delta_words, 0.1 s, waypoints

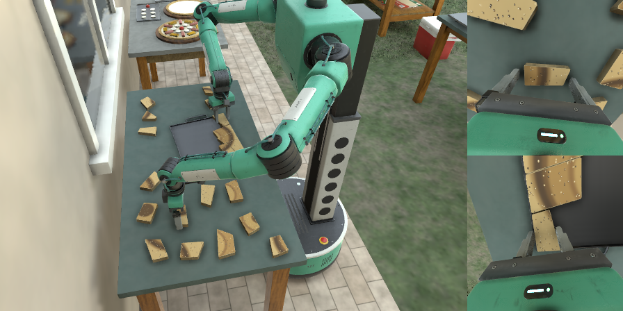R -62 1008 1367, 0 100 0, -90 0 -44, 46. L -201 1013 813, 0 100 0, 11 0 -99, 105. Base. Camera 1039, -1 67 74, 100 1 0

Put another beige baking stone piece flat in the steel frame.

R right 1 down 1 tipaway 0 close 10 L down 1 ccw 1 B500501500
